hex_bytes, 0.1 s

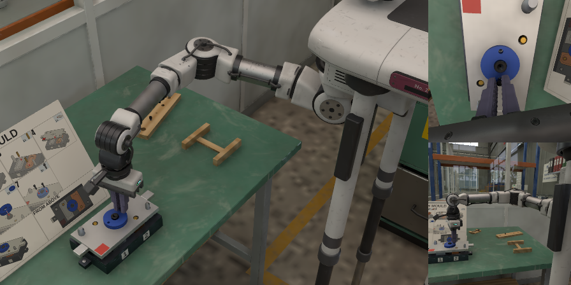R -230 1039 986, -3 100 2, -92 -3 39, 9. Base. Camera 1935, 0 64 76, 100 0 0

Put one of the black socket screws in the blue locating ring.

8057EF7FF800800800FFF800800800
